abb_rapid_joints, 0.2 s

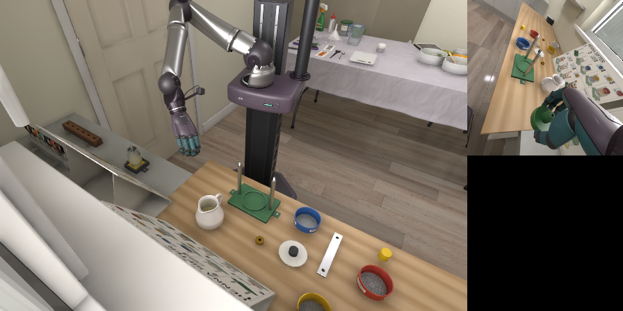R joints 87 66 69 116 -41 34 -56, 421 -112 142, 0 0 -100, 61 79 0, 45, tips 15 17 124, 22 77 125, 4 78 125, -13 70 122, -28 73 109. Torso joints 718. Base. Camera 1053 343 771, -69 -31 -66, -41 91 0
MoveAbsJ [87.4,66.0,68.7,116.3,-40.8,33.6,-56.2], vmax, fine, tool0;
g_MoveTo 45.4;
Set_thumb [14.7,16.8,124.3];
Set_index [21.6,76.9,125.2];
Set_middle [4.1,77.7,125.1];
Set_ring [-12.7,70.4,121.9];
Set_little [-27.5,72.8,109.3];
Set_torso [718.4];
Set_base [0.0,0.0,0.0];

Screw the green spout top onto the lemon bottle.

MoveAbsJ [89.5,72.6,70.7,103.4,-38.9,47.7,-68.8], vmax, fine, tool0;
g_MoveTo 30.5;
Set_thumb [16.1,39.6,119.3];
Set_index [20.9,62.4,122.4];
Set_middle [4.6,69.0,123.2];
Set_little [-27.5,72.7,109.3];
